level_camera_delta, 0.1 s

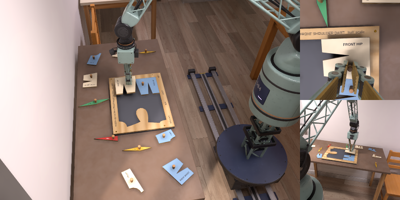R -116 1053 1117, 1 100 -1, 2 1 100, 12. Camera 1123, 0 74 68, 100 0 0

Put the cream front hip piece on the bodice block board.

R500513500501500501495
